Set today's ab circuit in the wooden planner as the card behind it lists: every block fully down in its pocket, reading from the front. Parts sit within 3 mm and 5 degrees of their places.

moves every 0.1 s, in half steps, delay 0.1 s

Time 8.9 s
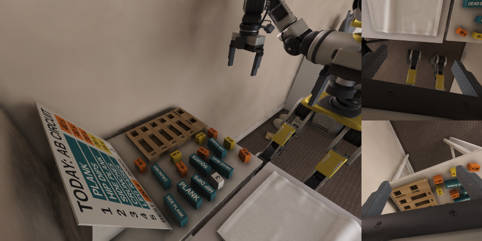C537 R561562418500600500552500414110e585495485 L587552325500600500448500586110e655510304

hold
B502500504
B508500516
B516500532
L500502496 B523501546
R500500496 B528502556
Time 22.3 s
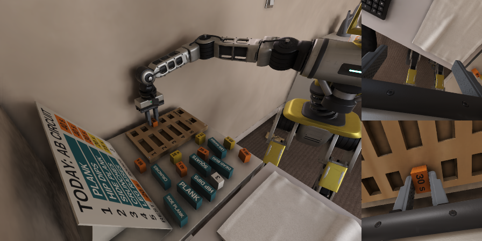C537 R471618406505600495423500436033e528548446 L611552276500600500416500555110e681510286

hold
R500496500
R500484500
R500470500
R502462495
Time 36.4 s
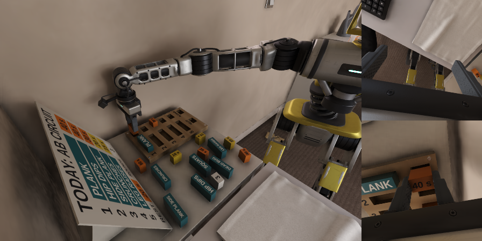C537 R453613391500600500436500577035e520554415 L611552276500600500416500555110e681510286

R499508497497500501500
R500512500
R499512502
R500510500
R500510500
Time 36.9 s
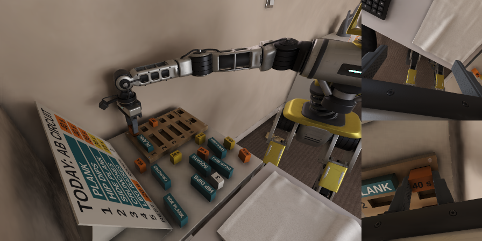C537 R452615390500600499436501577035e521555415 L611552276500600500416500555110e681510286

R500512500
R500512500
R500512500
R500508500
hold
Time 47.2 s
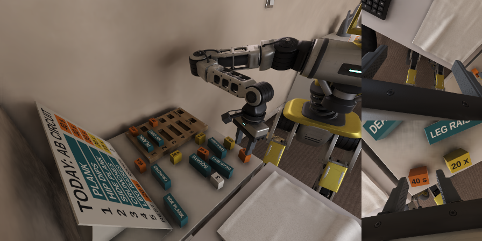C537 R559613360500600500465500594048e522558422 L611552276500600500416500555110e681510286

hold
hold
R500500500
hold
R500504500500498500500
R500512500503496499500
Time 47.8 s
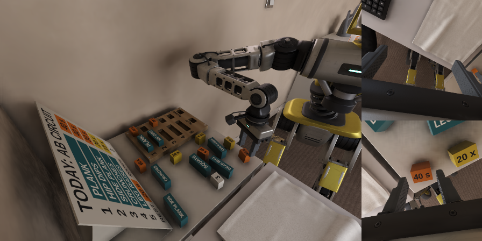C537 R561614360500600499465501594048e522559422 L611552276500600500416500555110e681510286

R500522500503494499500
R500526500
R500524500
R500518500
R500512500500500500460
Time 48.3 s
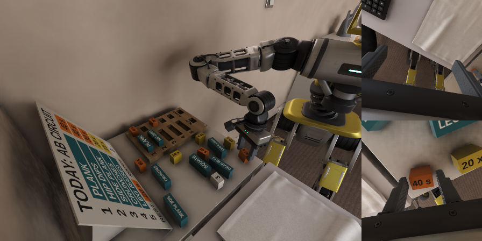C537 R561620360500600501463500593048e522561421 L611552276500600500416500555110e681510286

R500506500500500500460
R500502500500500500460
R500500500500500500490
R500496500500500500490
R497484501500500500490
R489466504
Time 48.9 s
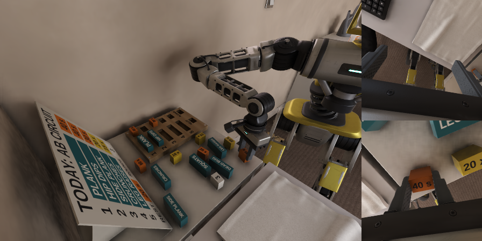C537 R560620360501600501463500593035e522561421 L611552276500600500416500555110e681510286

R468446512500498500500
R443436521500494500500
R418448532500492500500
R400468539500490500500
R392486542500490500500
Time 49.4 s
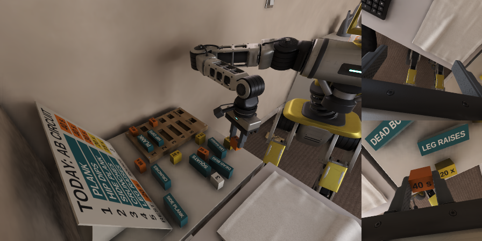C537 R546606366501600500458500591035e524551437 L611552276500600500416500555110e681510286

R392498542500490500500
R389500543499490502500
R389500543499490502500
R389500543502488501500
R390500541502488501500
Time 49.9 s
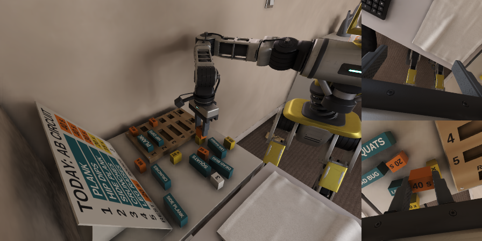C537 R515605378501600500450500587035e529545449 L611552276500600500416500555110e681510286

R390500541499490502500
R390500541499490502500
R390500541501490503500
R393502540501488503500
R393504540500488500500
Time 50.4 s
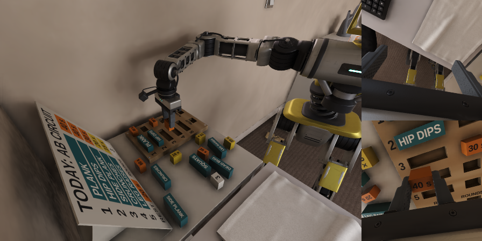C537 R484605390501600500442500581035e528547446 L611552276500600500416500555110e681510286

R399510536500490500500
R420526528501492503500e481516454
R444534519501494503500e486510461
R470532509
R488524501
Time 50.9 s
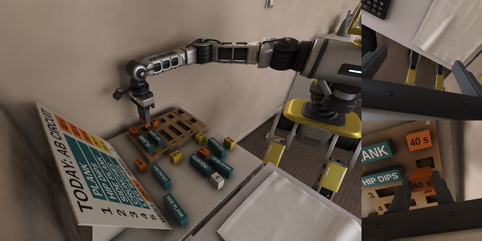C537 R462611398501600500436501577035e524551435 L611551276500600500416500555110e681509286

R498512499
hold
hold
hold
R498502499
R499506497
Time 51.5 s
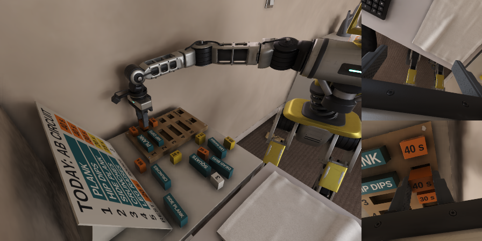C537 R462613398500600500436500577035e523552434 L611552276500600500416500555110e681509286

R499510497
R500512500
R500512500
R500510500
R500510500499500502500
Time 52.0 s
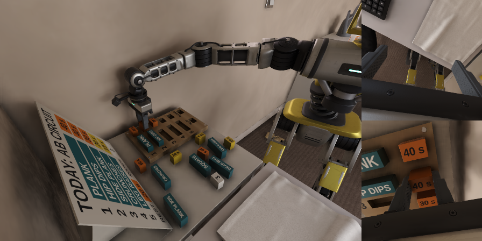C537 R462616398500600500436500577035e523552434 L611552276500600500416500555110e681509286

R500512500
R500512500
R500508500
R500504500
hold
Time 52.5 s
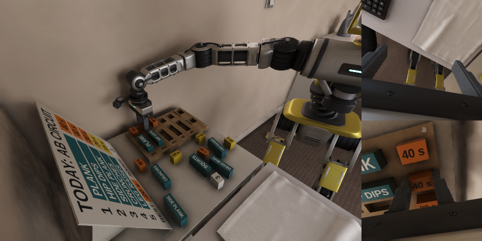C537 R462618398500600500436500577035e524553434 L611552276500600500416500555110e681509286

hold
R500502500500500500510
R500502500500500500509
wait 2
R500492500
R498480499
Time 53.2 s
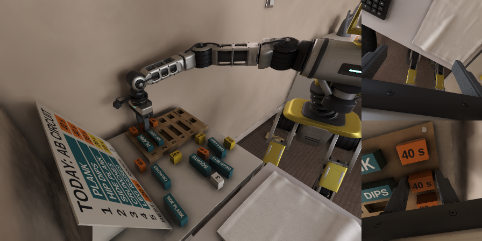C537 R462619398500600500436500577044e524553434 L611552276500600500416500555110e681509286

R498468499
R501462498
R505466489500506500492
R513484471500516500500
R523496442501530498500
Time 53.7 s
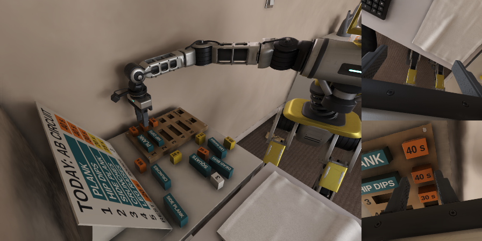C537 R462610396499600500439500579036e523551434 L611552276500600500416500555110e681509286

R536500413501546498500
R543500392500556500500
R548500381500562500500
R550500378500566500500
R550502378500566500500
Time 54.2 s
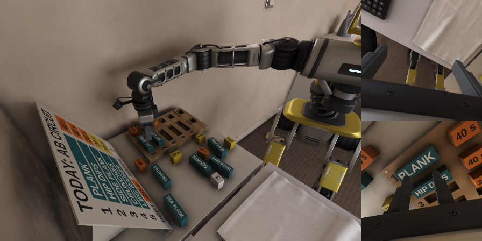C537 R473610369500600500483500599036e521554421 L611552276500600500416500555110e681509286

R549502379500566500500
R549500379500566500500
R551500378500566500500
R550500378500566500500e517498396
R547502383500564500500
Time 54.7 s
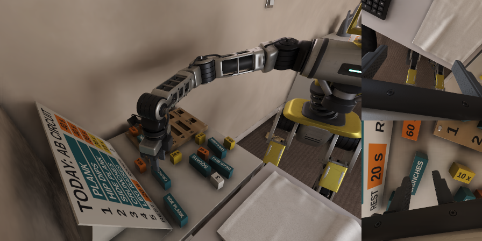C537 R487610335500600500544499590036e523557395 L611552276500600500416500555110e681510286

R544506390499560502500
R538512410499550502500
R525516439498534499500
R513514466498518499500
hold
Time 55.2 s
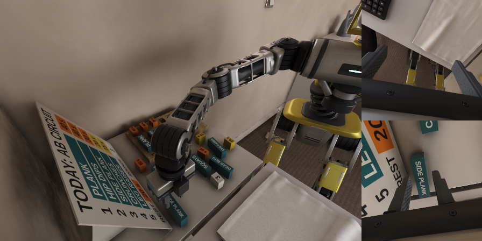C537 R497613311501600500579499561036e532557374 L611552276500600500416500555110e681510286

R501500498
hold
R500500500500500500500
hold
R500506500
R502514501
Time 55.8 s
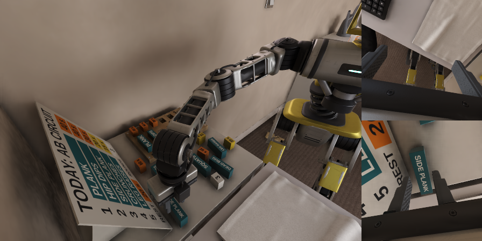C537 R497613310500600500580500560036e532557374 L611552276500600500416500555110e681510286

R502522501
R500526500
R500526500
R499520502
R500510500500500500464
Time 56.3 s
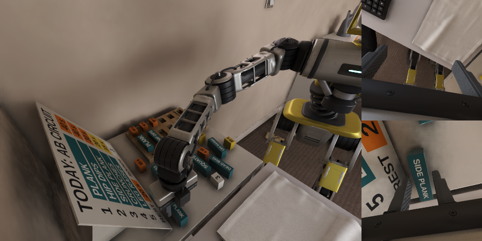C537 R498620311500600500580500560036e533560373 L611552276500600500416500555110e681510286

hold
hold
hold
R500496500
R499482502500498500500
R498460510500488500500
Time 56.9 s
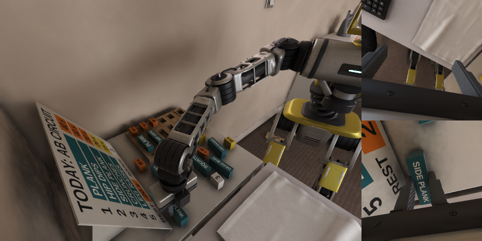C537 R498619311500600500579500561023e533559373 L611552276500600500416500555110e681510286

R496438524500470500500
R494436543500450500500
R490452561500430500500
R488472571500418500500
R488490576500414500500
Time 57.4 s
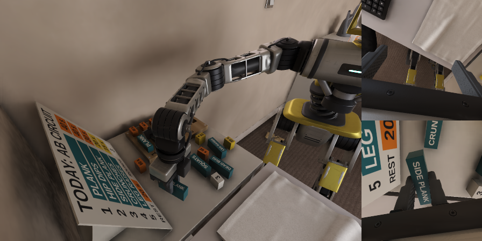C537 R495605324499600500537500593023e524555390 L611552276500600500416500555110e681510286

R488500576501412498500
R488500576501410498500
R489500574500410500500
R488500576500410500500
R488500576500410500500
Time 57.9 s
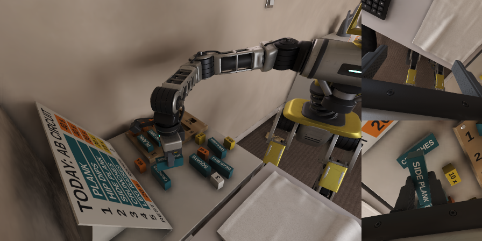C537 R492605345500600500454500589023e520554411 L611552276500600500416500555110e681510286

R488500576500410500500
R487500575502410501500
R487500573500410500500
R489500574501410498500
R488498576500410500500
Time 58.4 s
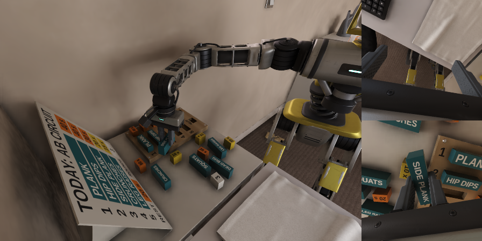C537 R489605366500600500403500523023e522551430 L611552276500600500416500555110e681510286

R488500576500410500500
R488502576500412500500
R489512569501418498500
R489526559500430500500
R494534543502448501500
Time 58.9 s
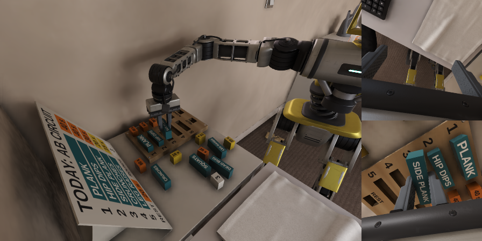C537 R486608385500600499415500448023e527548445 L611552276500600500416500555110e681510286

R497530523502470501500
R499520508500488500500
R498510504
R499502502
R500498500500500500500
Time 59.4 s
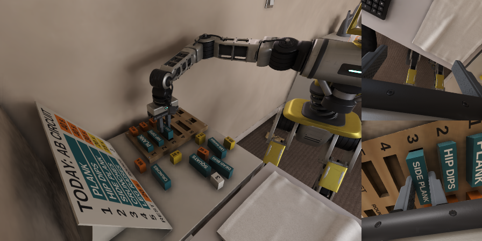C537 R485613389500600500423500436023e528547446 L611552276500600500416500555110e681510286

hold
R500500500
R501506498500498500500
R503510499
R500510500
R500510500
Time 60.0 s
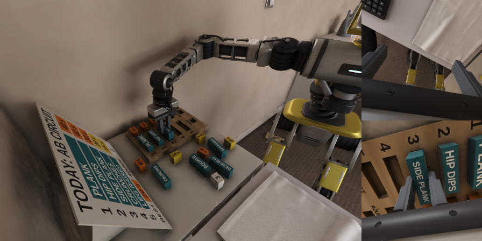C537 R486615389500600500424500436023e528548446 L611552276500600500416500555110e681510286

R500510500
R500512500
R500512500
R500510500
R500510500
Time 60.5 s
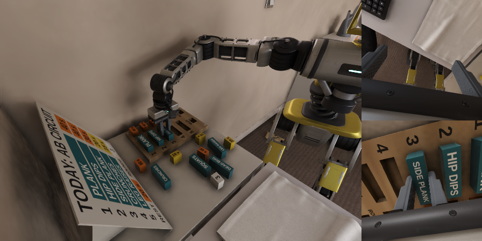C537 R486618389500600500423500436023e528548445 L611552276500600500416500555110e681510286

hold
hold
R500502500500500500510
R500502500500500500509
hold
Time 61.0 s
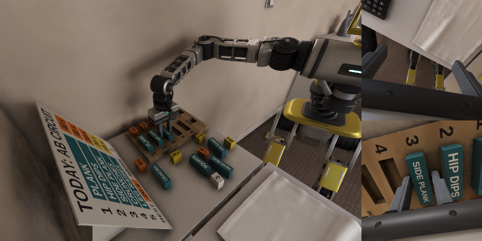C537 R486619389500600500423500436032e528548445 L611552276500600500416500555110e681510286

hold
R500496500
R500484500
R501470498
R501462498
R500464491500500500504
